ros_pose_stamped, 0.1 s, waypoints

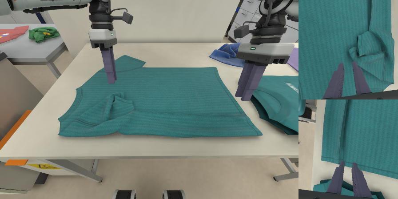R 429 -329 882, -37 -1 -93, 93 0 -37, 20. L 511 145 891, -31 -1 -95, -95 -2 31, 22. Base. Head 0 49. Camera 148 0 1179, 66 0 -75, 0 -100 0
right_pose: {position: {x: 0.4287, y: -0.3290, z: 0.8817}, orientation: {x: -0.693, y: -0.696, z: 0.137, w: 0.132}}
right_gripper: {position: 0.0196}
left_pose: {position: {x: 0.5107, y: 0.1449, z: 0.8907}, orientation: {x: 0.705, y: -0.692, z: -0.107, w: 0.112}}
left_gripper: {position: 0.0221}
base: {forward: 0.0000, left: 0.0000, turn_left: 0.000}
head: {pan: 0.001, tilt: 0.850}

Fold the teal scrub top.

right_pose: {position: {x: 0.4266, y: -0.3290, z: 0.8818}, orientation: {x: -0.692, y: -0.695, z: 0.139, w: 0.134}}
right_gripper: {position: 0.0396}
left_pose: {position: {x: 0.5077, y: 0.1459, z: 0.8907}, orientation: {x: 0.705, y: -0.692, z: -0.107, w: 0.112}}
left_gripper: {position: 0.0401}
head: {pan: 0.006, tilt: 0.848}
